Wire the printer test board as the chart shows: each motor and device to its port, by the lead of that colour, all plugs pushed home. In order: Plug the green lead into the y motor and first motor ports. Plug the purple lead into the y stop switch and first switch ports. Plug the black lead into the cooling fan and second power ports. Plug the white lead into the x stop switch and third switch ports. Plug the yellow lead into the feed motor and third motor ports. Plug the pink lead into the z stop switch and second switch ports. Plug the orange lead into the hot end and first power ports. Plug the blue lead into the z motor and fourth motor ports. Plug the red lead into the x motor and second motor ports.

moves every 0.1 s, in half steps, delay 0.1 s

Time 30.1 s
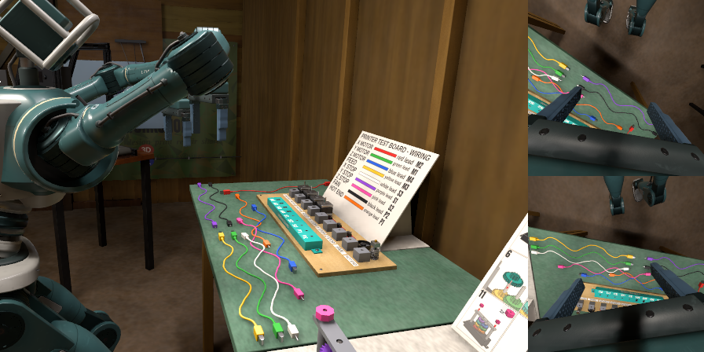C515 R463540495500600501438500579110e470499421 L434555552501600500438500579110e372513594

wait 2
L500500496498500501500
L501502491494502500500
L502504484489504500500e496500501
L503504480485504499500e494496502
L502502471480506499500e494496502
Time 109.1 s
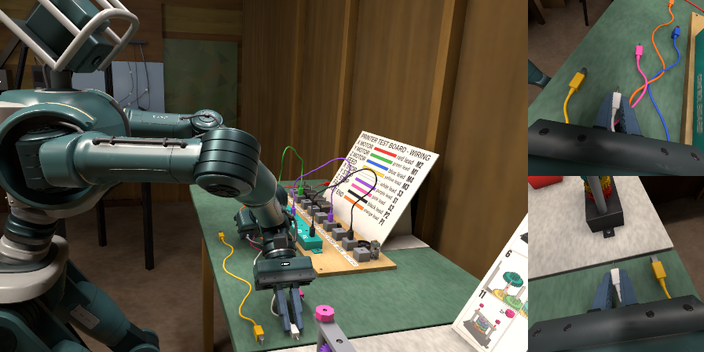C515 R513615412517570431403500476013e484533392 L487615520469571563590499544013e458541533

R497496499 L497496499
R496486500 L497486499500498500500
R497466510507506497500 L499466503498496494500
R497448525514512492500 L498450505495490487500
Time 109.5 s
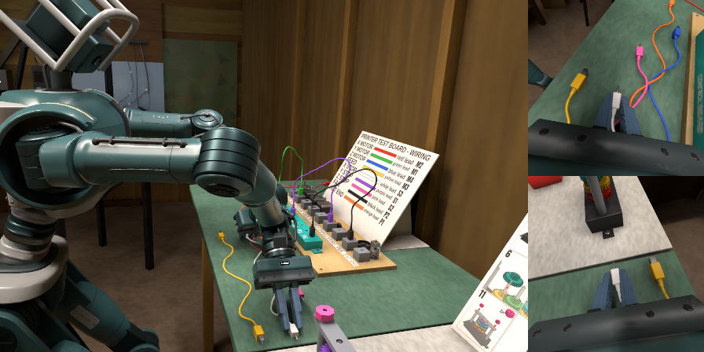C515 R513614412517571431403500476013e483533391 L487613520469571563589500545013e458541534

R492434550526522484500 L499436509488482475500e487438556
R488426575536530477500e489460489 L501428513482474464500e475424574
R490420592547538471500e489460494 L504422516478466453500
R493420604552544467500e490464497 L506424517476462449500
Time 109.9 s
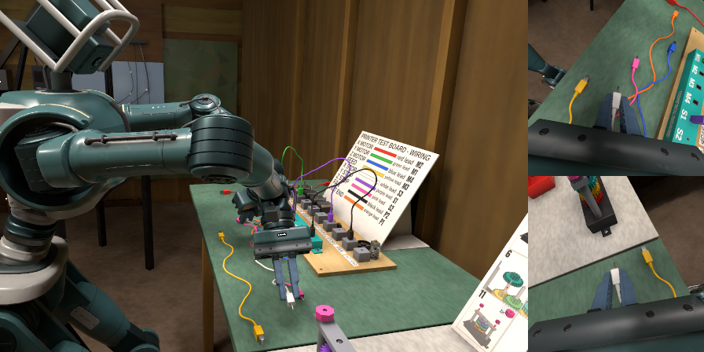C515 R511601422516580442401513491013e481526388 L487601521475581554583488555013e456529545

R498432610554546466500e495474504 L512436519475460447500
R503444613554544468500e500482511 L517454521473462446500
R507456613556544468500e503492514 L520474524472462444500
R513468611555546466500e505494519 L522490528475460445500
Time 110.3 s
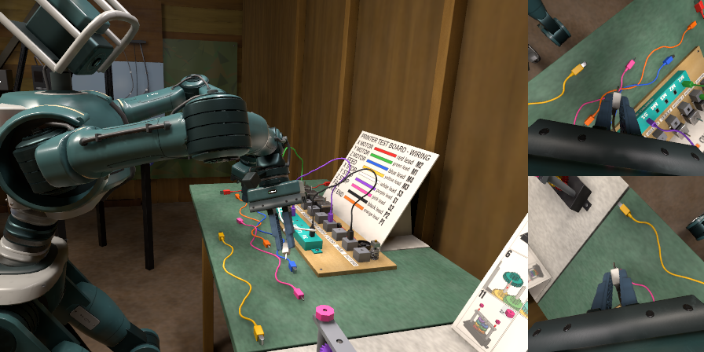C515 R510586444522593470410531531013e480520389 L489588525498594534556473578013e445517563

R517476609555546466500 L525498531475460445500
R520480606555544466500 L527502537474460444500
R522484601555544466500 L525506542474462444500
R524486596557546465500 L524510546474460444500
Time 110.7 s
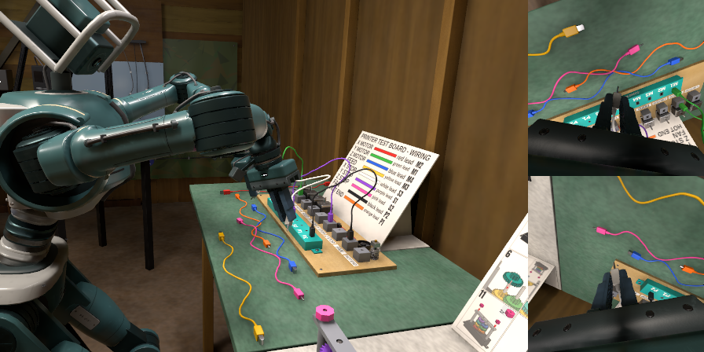C515 R513580467539592497434529570013e482520394 L494587532529594520520474594013e434517578

R525488587554544466500 L523514549475462445500
R523490577550540468500 L526516550476464449500
R518492557537530475500e510514537 L538522548480470459500
R512496536526520484500e506508526 L551530543486478469500
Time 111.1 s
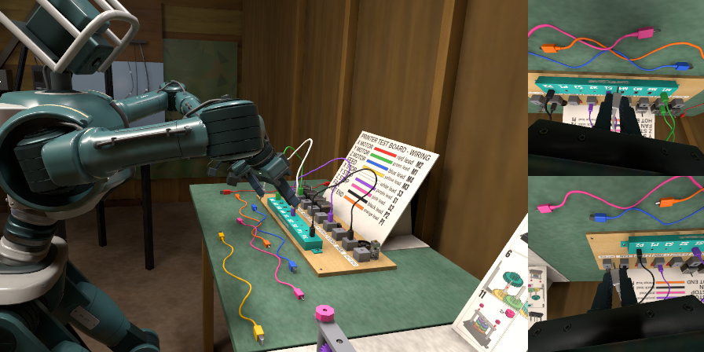C515 R517577485561578515466509594013e485524403 L499589542559579516486490599013e422525590

R508498514513510490500 L569534535493488481500
R503502503 L581532527e533520481
L588520522e544510470
L586512518e543506468
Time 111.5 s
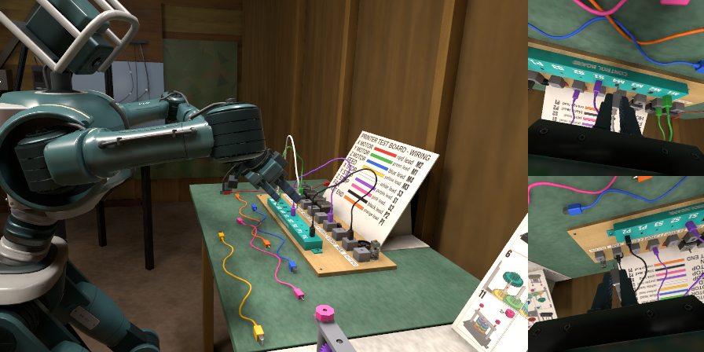C515 R519576490568571518475500597013e485525406 L512596550568571518475500597013e424532590

R500500500 L581506509e546504463
L579502499
L570500488
L566500481
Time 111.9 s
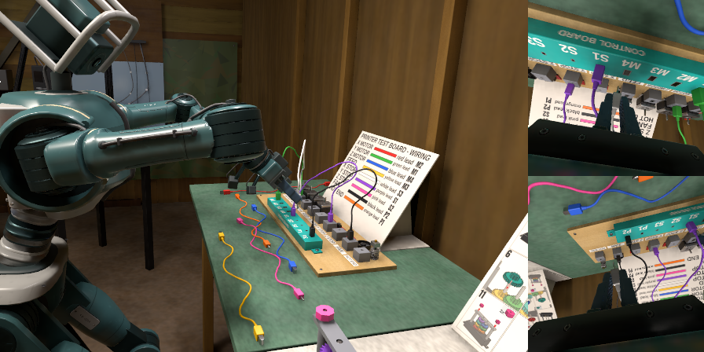C515 R519577490568571518475500597013e485525406 L529598552568571518475500597013e434533582

L557498480
L547498484
L533496491
L522496496
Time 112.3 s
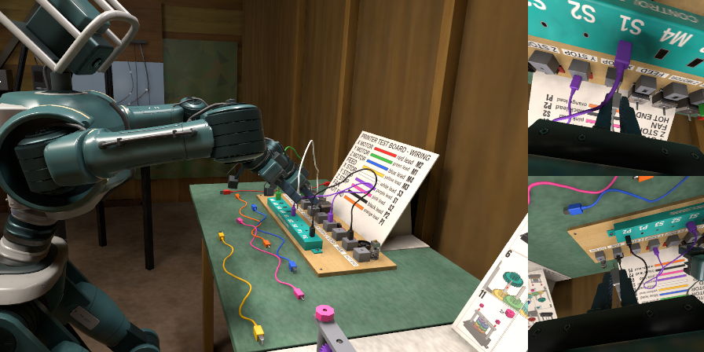C515 R519576490568571518475500597013e485525406 L541597549568571518475500597013e442536574

L510498498
hold
hold
hold
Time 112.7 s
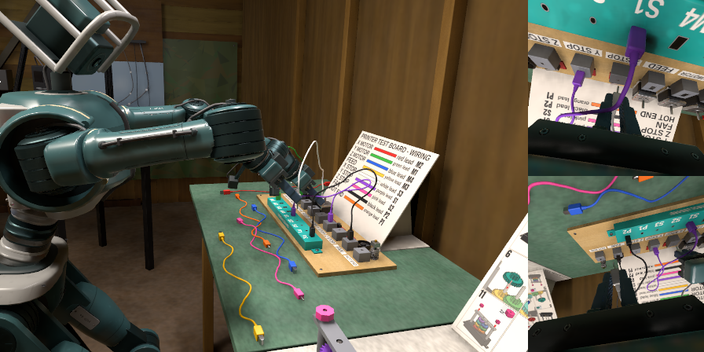C515 R519576490568571518475500597013e485525406 L544597548568571518475500597013e443536572

hold
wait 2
L502504499
L504510499
L504514499499500498500
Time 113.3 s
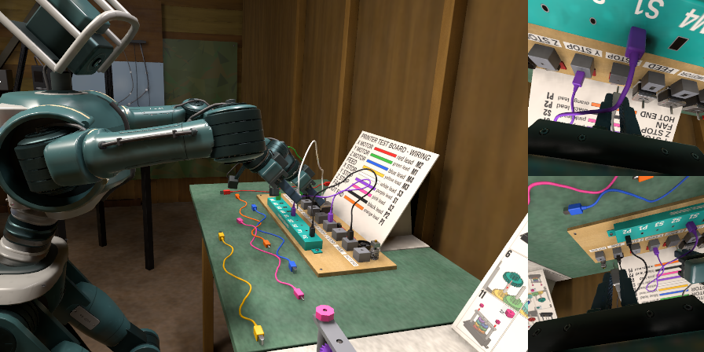C515 R519576490568571518475500597013e485525406 L544597548568571518475500597013e444536572

L503514501
L501512502e503502497
L500512500e506498493
L501510497e501502497
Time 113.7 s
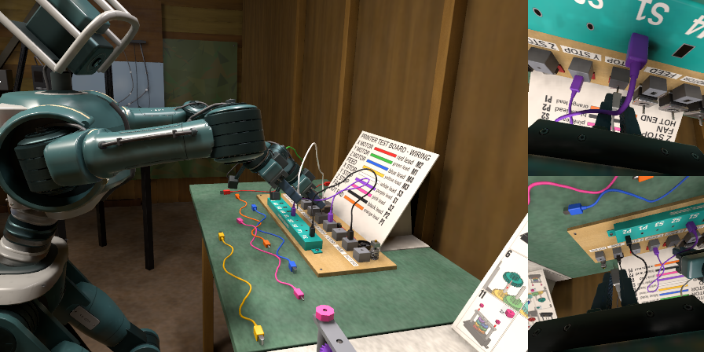C515 R519576490568571518475500597013e485525406 L545600548569571517475500597013e444538571

L500508500
L500508500
hold
hold
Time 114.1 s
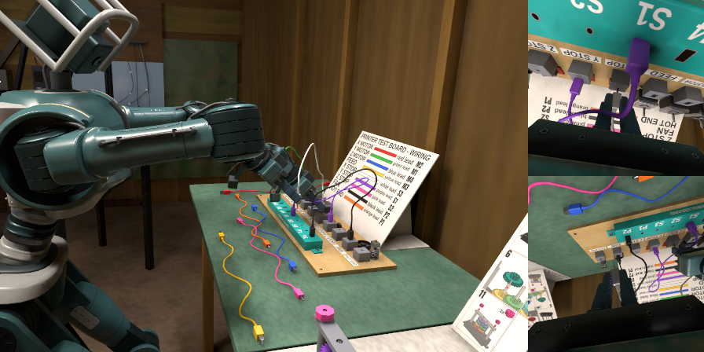C515 R519576490568571518475500597013e486525406 L545601548569570518475500597013e444538571

L501514502502500499500
L503524501
L503528501
L505526502499500503500
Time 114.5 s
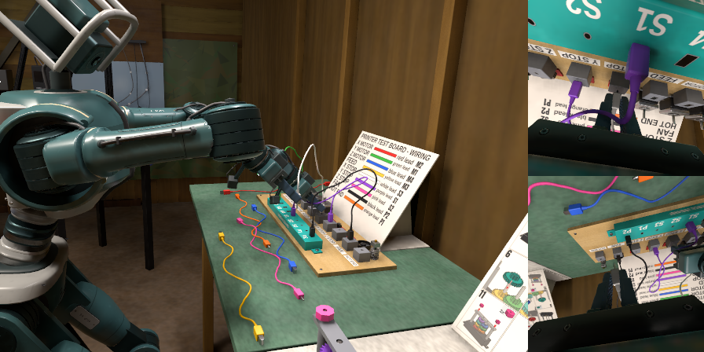C515 R519576490568571518475500597013e486525406 L545602548570569518475500597013e445539570

L505526502498500507500
L505524502497500510500
L505516502497500510500
hold
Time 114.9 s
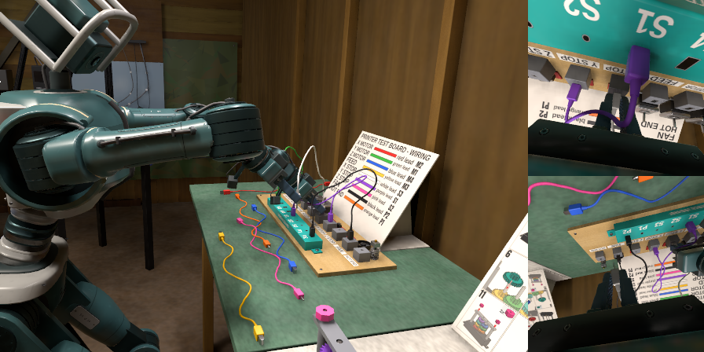C515 R519576490568571518475500597013e486525406 L545603548567572517475500597013e445540570

L501508502500500500500
L498500501502500495500
L497498499502500495500
hold
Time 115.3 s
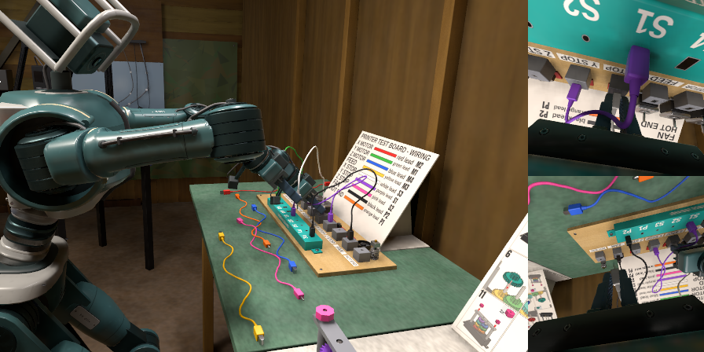C515 R519577490568571518475500597013e486525406 L545603548568571518475500597013e445540570

hold
hold
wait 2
L498498501500500500513
hold
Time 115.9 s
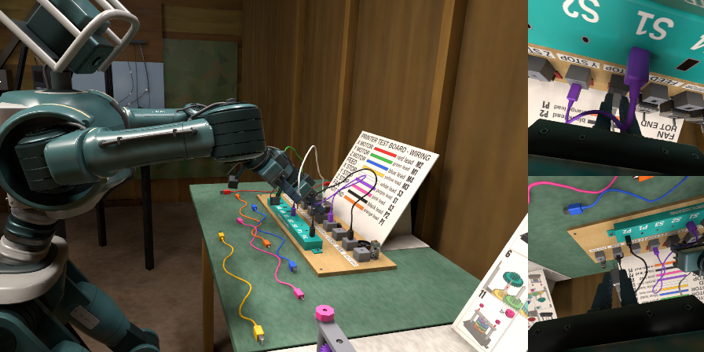C515 R519576490568571518475500597013e486524406 L545603548569570518475500597013e445540570

hold
hold
hold
L497498499
L492490497e497488503
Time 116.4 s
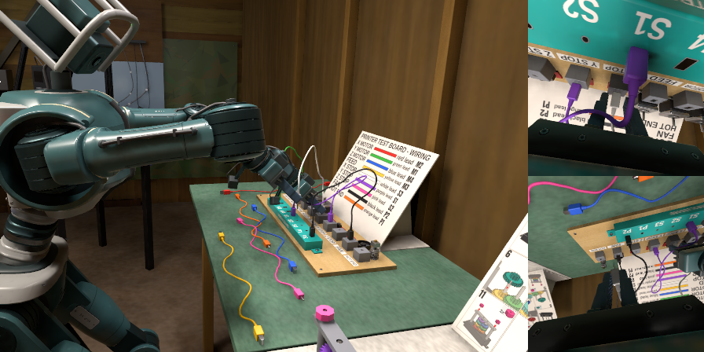C515 R519576490568571518475500597013e486525406 L545603548569570518475500597026e444540570

L481476495e490476513
L467460493e483468522
L451442489e472462532
L438426483e463454538
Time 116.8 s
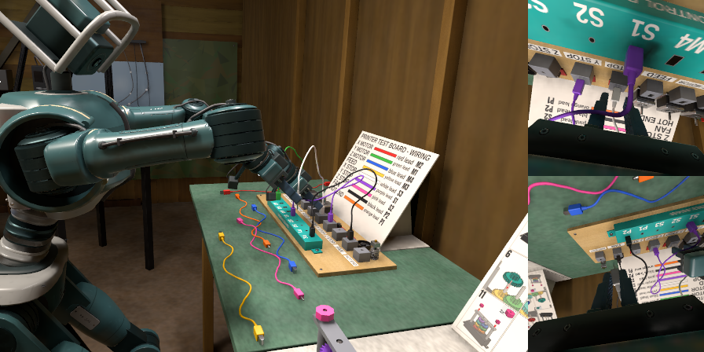C515 R519577490568571518475500597013e485525406 L541599547569570518475500597026e442536573

L424426480e457450538
L412432478e454456537
L403444475e452462536
R500500504 L398452481e451470534
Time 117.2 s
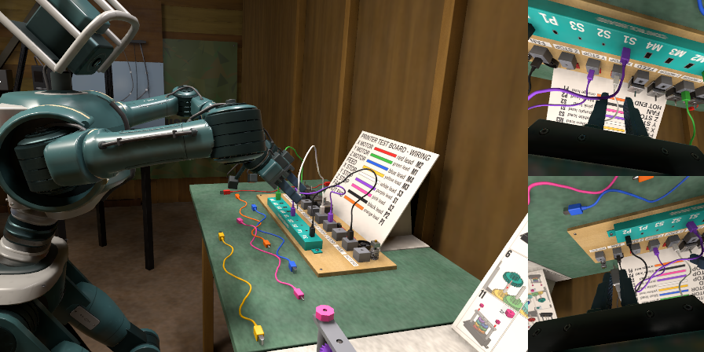C515 R519577490568571518475500597013e485525406 L526584543569570518475500597026e434526581

R496500519 L408456499e443474537
R493502543 L425456529e432478541
R488510575 L448458570
R486520598 L465464599
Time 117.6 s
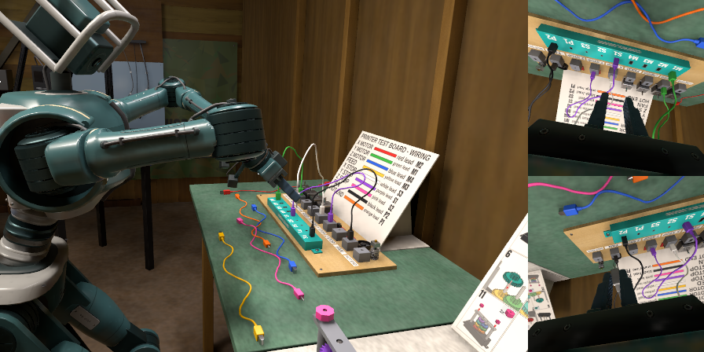C515 R518577494568571518475500597013e486525410 L507574543569570518475500597026e422520589

R487536606e495524609 L478476616
R495548598501500497500e488528603 L484490609
R515552578 L488498584
R534552554 L491504555
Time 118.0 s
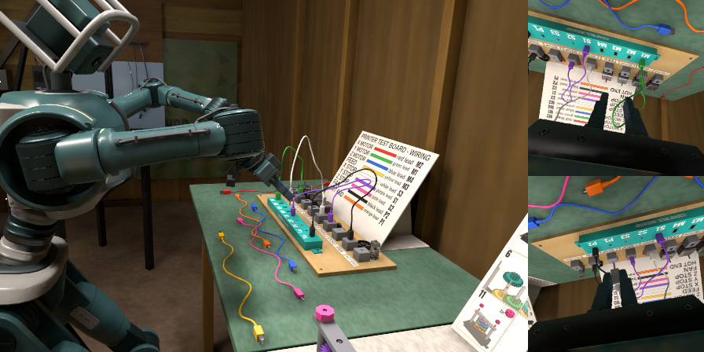C515 R516583515568571517475500597013e485529431 L501568564569570517475500597026e403523598

R548546529 L497504525
R547538516
R534526506
R520516503
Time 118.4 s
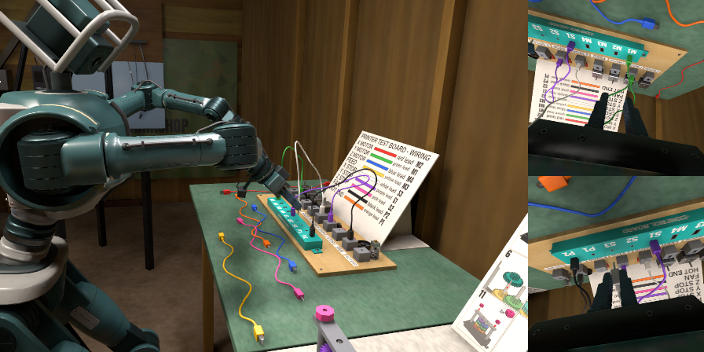C515 R524593523568571518475500597013e483537440 L500569571569570517475500597026e398525600

hold
R502502499
hold
hold
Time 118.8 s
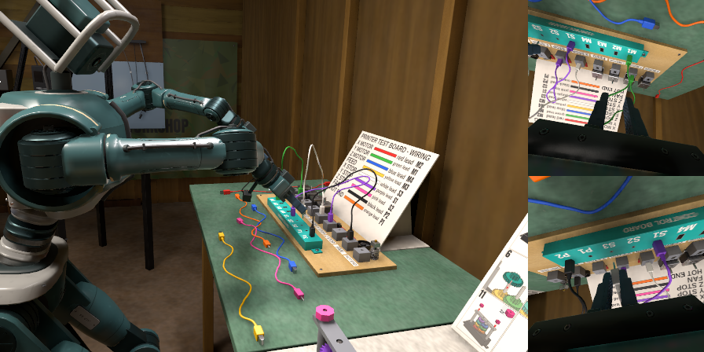C515 R526595523569571518475500597013e483539440 L500569571569570518475500597026e398525600

hold
hold
hold
hold
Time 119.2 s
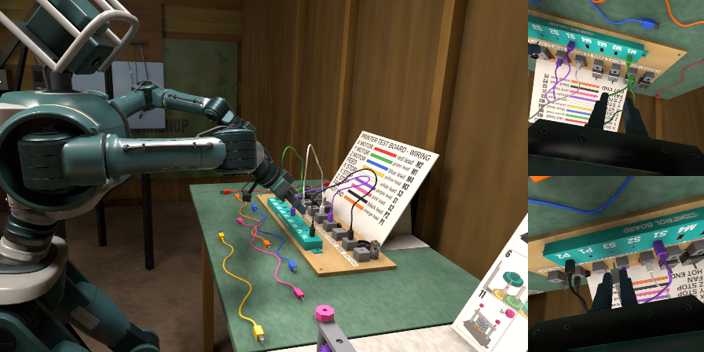C515 R526595523569571518475500597013e483539440 L500569571569570518475500597026e398525600

hold
hold
R500508500
R498516501
R497522499501500502500
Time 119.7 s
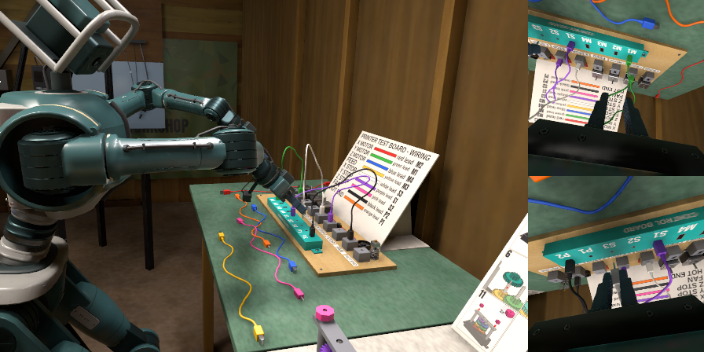C515 R527596523569571518475500597013e483539440 L500569571569570518475500597026e398525600

R497522499
R500520500
R498518501e498504507
R498512501
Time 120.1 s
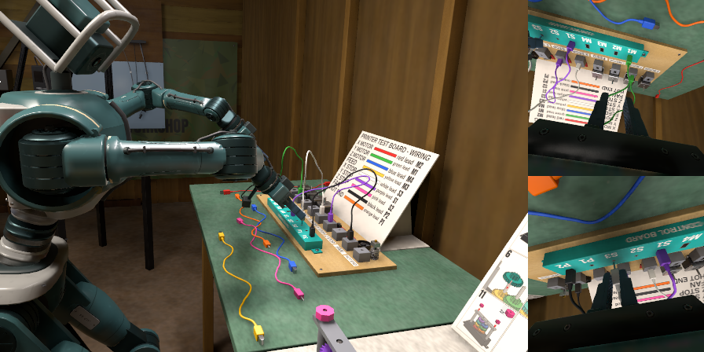C515 R526600523568571518475499597013e483542441 L500569571569570518475500597026e398525600

R500510500
hold
hold
hold
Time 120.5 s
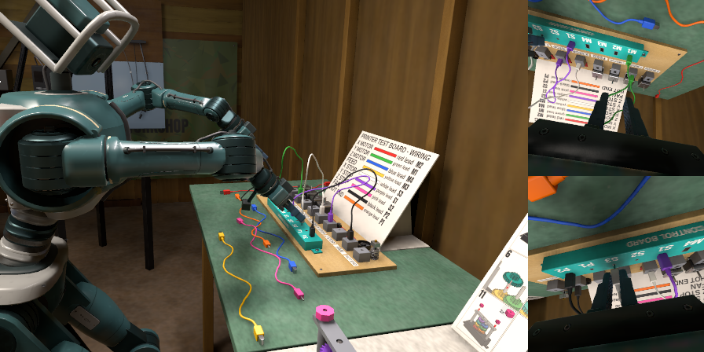C515 R526601523568571518475499597013e483542441 L500569571569570518475500597026e398525600

hold
R500514500502500499500
R501522502
R503524501
R505524502498500505500
R505524502498500507500
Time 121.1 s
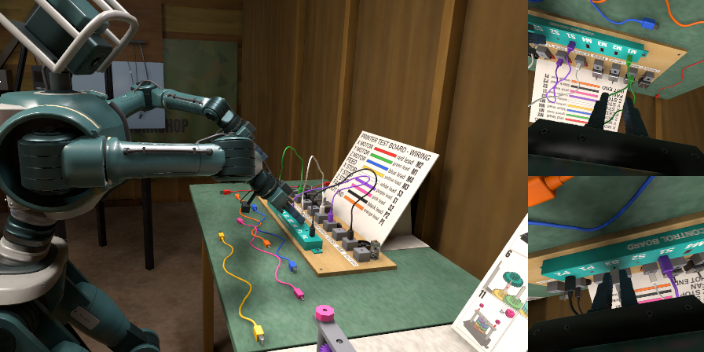C515 R526603523569569519476499597013e483543441 L500569571569570518475500597026e398525600

R505520502499498509500
R505514502499498509500
R503514503497500510500
R501506502500500500500
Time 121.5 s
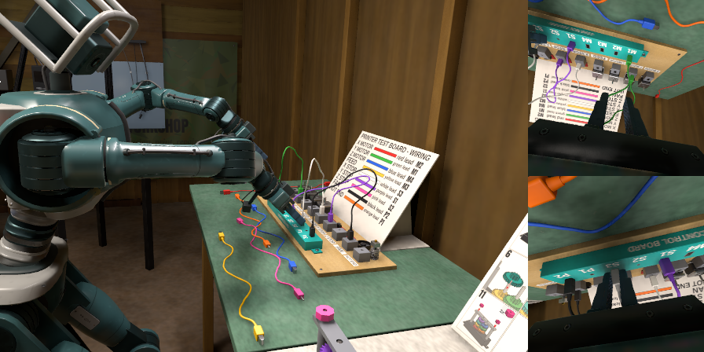C515 R526604523566573518475498597013e483544441 L500569571569570518475500597026e398525600

R498498501502500493500
R498498501502500493500 L503500501
R498496501
hold
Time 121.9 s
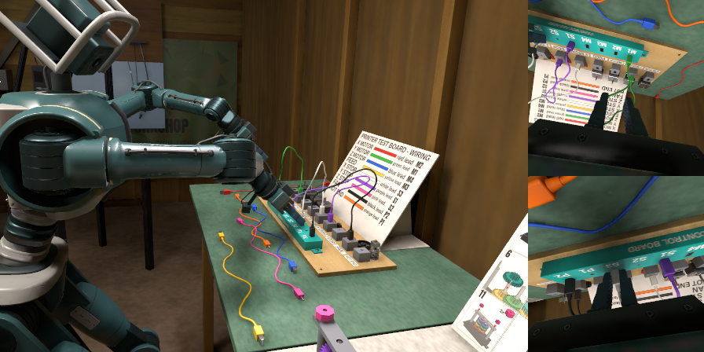C515 R526604523568571518476499597013e483543441 L500569571569570518475500597026e398525600

hold
hold
hold
hold
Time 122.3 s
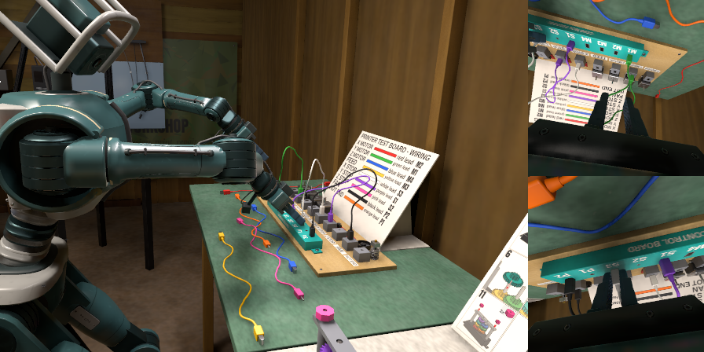C515 R526604523568571518476499597013e483544441 L500569571569570518475500597026e398525600

R498496501502500499513
hold
hold
hold
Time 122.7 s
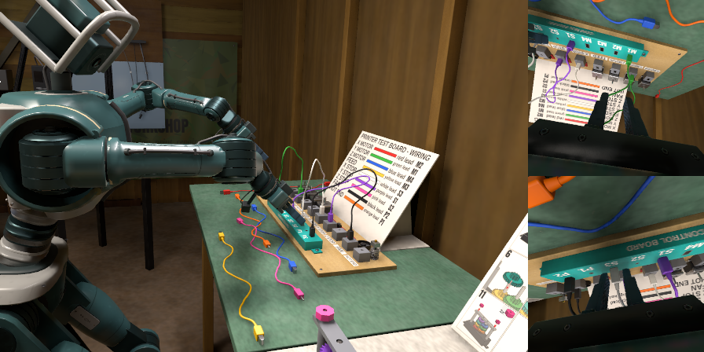C515 R526603523568571519475498597026e483543441 L500569571569570518475500597026e398525600

hold
R497500499
R495496498
R485480495
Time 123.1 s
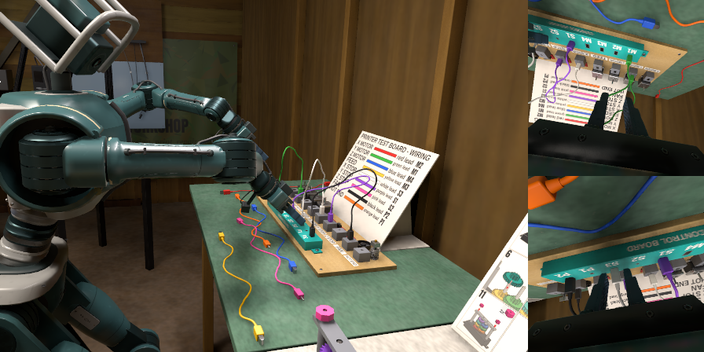C515 R526603523568571518476498597026e483543441 L500569571569570518475500597026e398525600

R473462491e505468490 Le502500499
R458444486498498501500
R448436477493496503518 L499500498500500500518
R444442455483488511500 L496504489502504506500
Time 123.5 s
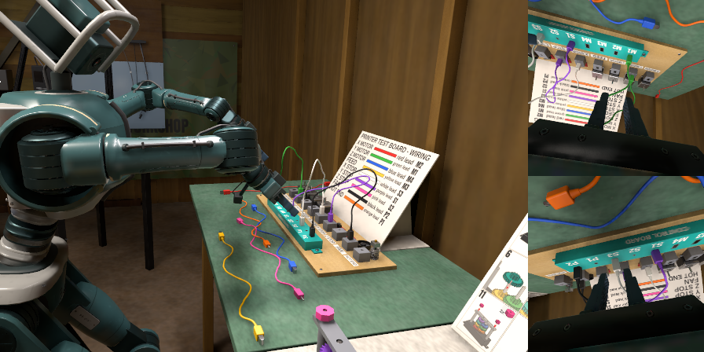C515 R519594521568571519474499597026e484538438 L500569571569570518475500597026e398525600

R447460430472478517500 L491508476508510514500
R454484402459466527500e509454424 L479514452516522526500e529474487
R458504381450460532500e506462416 L469522431523532538500e547464478
R462514369445456534500e501472414 L459530417530540549500e566456466
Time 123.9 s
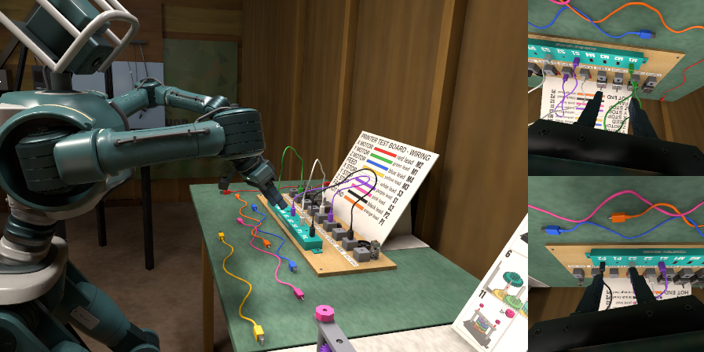C515 R509587505555583513456516588044e486528427 L497571564561578516487490599044e401523599

R462518363445456534500e499482419 L453536413532544554500
R466518363446456534500e495486425 L451538418532546556500
R468520362448458533500e492490430 L451540423532546556500
R472522361448460531500 L450542427532546556500
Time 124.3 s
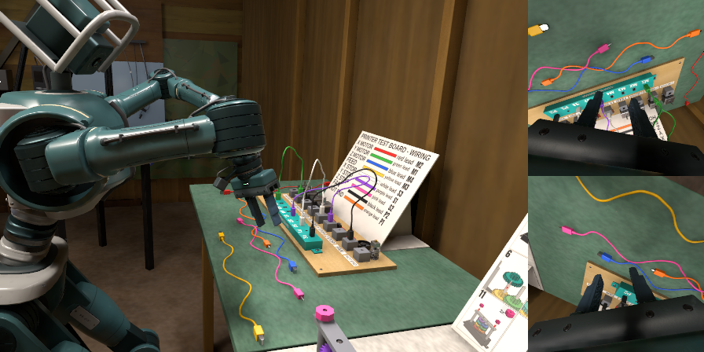C515 R501591477534594493427532560044e486523409 L487579547533592521526470592044e416514590

R474524362448460531500 L452544431532544554500
R478528360448460533500 L454550436532544554500
R483528361450460532500 L457552439532544554500
R487530361450460530500e486504454 L462554442532546554500
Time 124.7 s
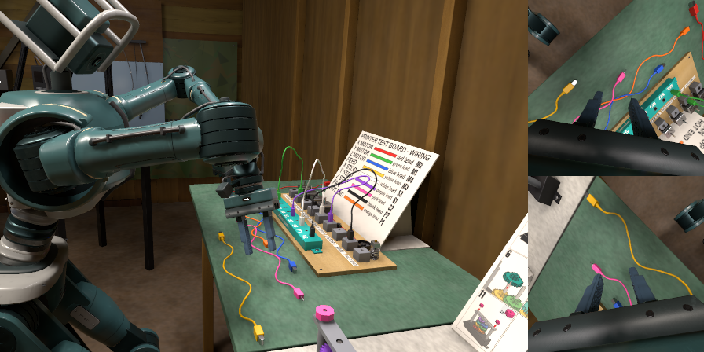C515 R497596449521592467408529524044e483523396 L478588533505593537565469569044e435512574

R492532362450460530500e487504460 L468556444532546556500
R496532368451462530500e488508464 L473558448531544552500
R500532378453462529500e490510469 L479554450530540549500
R501526403463470521500 L485544461523532538500
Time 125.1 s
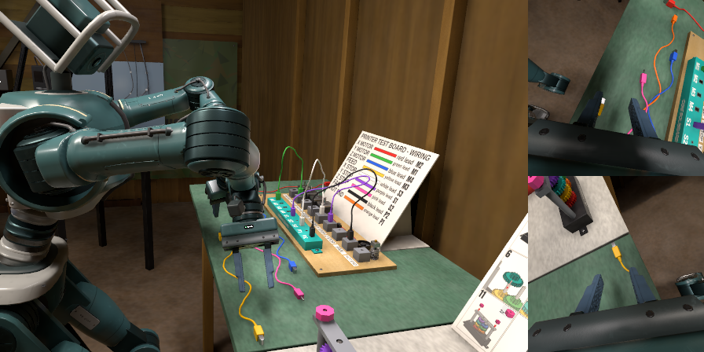C515 R496602421516580442401512489044e481525387 L472600521486580559592488538044e451519552

R503516435475480514500 L492528475516522524500
R500508468486490508500 L496514489507512512500
R500504489
hold
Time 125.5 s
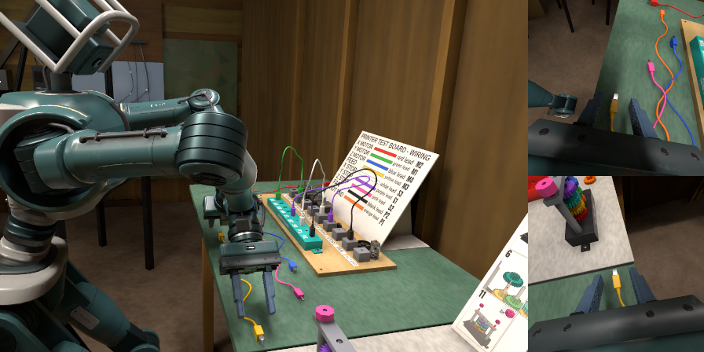C515 R496606409517571432403500476044e479526383 L470605517482571569597501524044e457527539

hold
R504508500500500500478 L504510500499500498478
R507520502 L506522500
R507532502500502500500 L504534500
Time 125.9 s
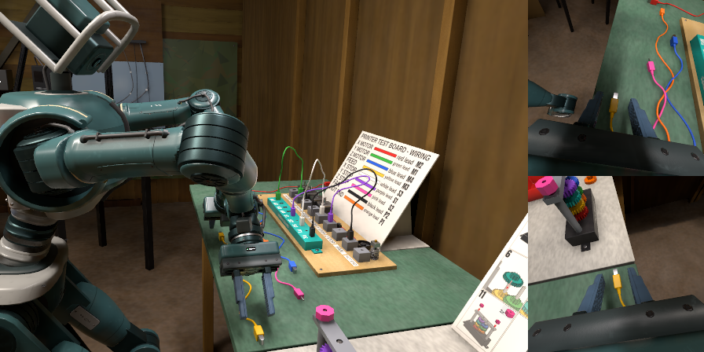C515 R497607409517571432403500476034e480527384 L470606517483571568597500524038e457528539

R503538501 L503538501
R500534500 L502534499
R500526500 L500526500e503510490
R502516499 L500518500
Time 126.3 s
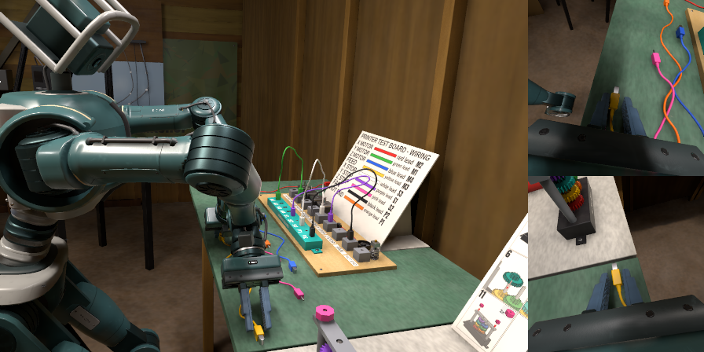C515 R497614410517571431403500477022e481531386 L471614517483571568597500524022e458533537

R500510500 L500510500
R500506500 L499508498499502498500
hold
R500506500501500502500
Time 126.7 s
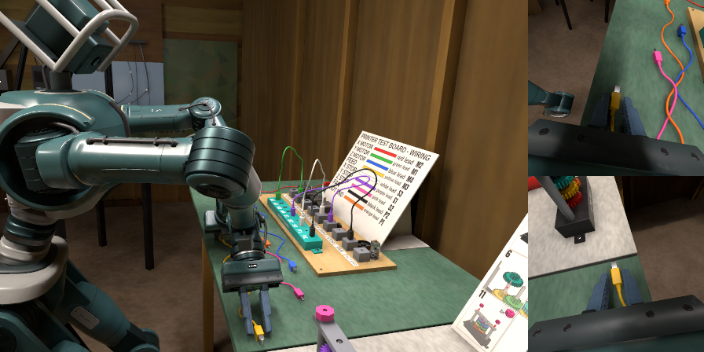C515 R497615409517570431403501477022e482532387 L471615517484570569597499524022e458533536

hold
R500506500501500502478 L502508499498500501478
R500504500 L502506499
L500504500
hold
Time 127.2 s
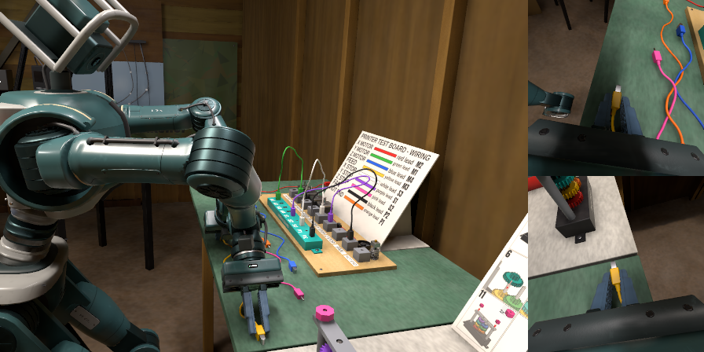C515 R498615410517570431403501477013e482532387 L471615517484571569597499524014e458533536

R497502499
hold
hold
R497496499 L500496500
R498486501 L500486500
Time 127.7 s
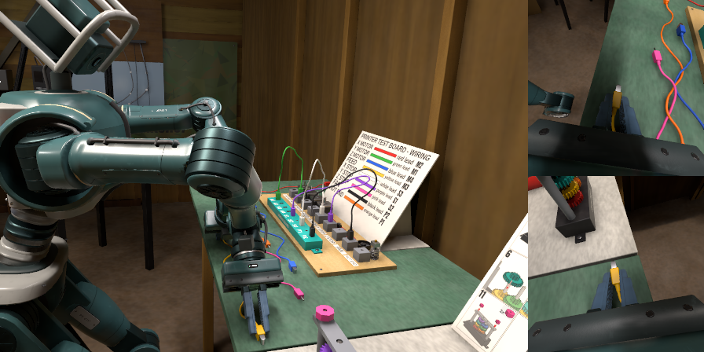C515 R498615410517571431403501476013e482532387 L471615517484571569597499524013e458533536

R497468510504504499500 L500468504498496494500
R494454524510508494500 L499456509494490490500
R490444551521516488500e494468500 L500444517488482481500
R487438578530524482500e497466508 L500438523482474470500
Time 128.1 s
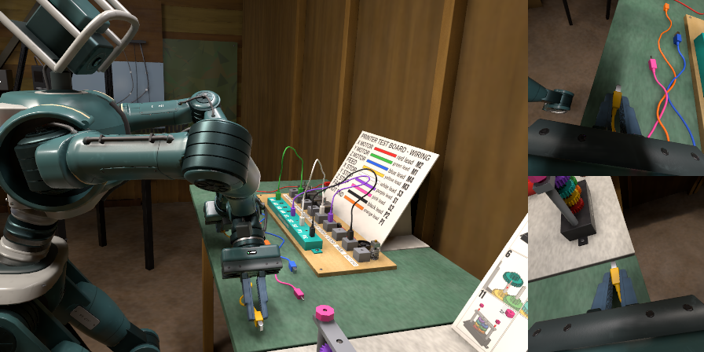C515 R497608413516574435402504480013e481529385 L471608518484574566596495528013e457529540

R486434598536532477500e499468515 L503434531477468464500
R486432608542536475500e501468519 L507432534473464459500
R488436614544536475500 L512436536473464459500
R492440617543536473500 L514440537475462456500
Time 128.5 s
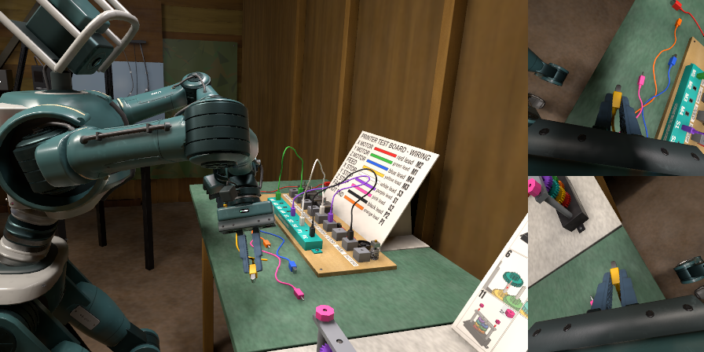C515 R493594434516587453403522507013e480522388 L472594524494587549583477552013e448516556

R495448620545536472500 L518448540475462456500
R500456627547538471500e507478547 L523454543471460453500
R503464630549540470500e508482555 L526464546470460451500
R506470633550542470500e508486559 L528470551470458451500
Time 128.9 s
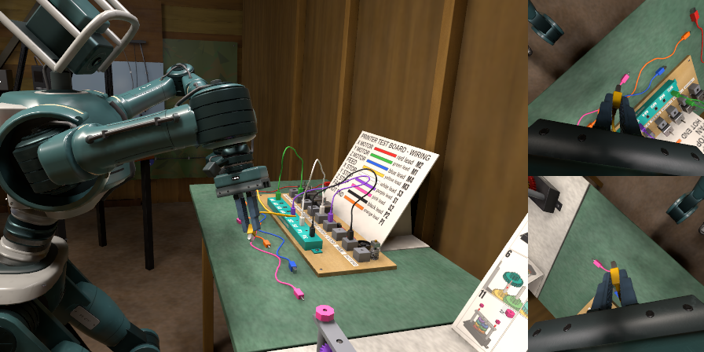C515 R492583459525594477415533541013e482517396 L476583533513594532555467577013e434510574

R509474629552542469500e507492562 L530474555470458451500e417512568
R514476630554542466500e505494569 L532474561469456448500e414522565
R516476629554542466500e504498576 L533476564468456446500e412534562
R516478625554542466500e501502581 L532480571469456448500e414544555
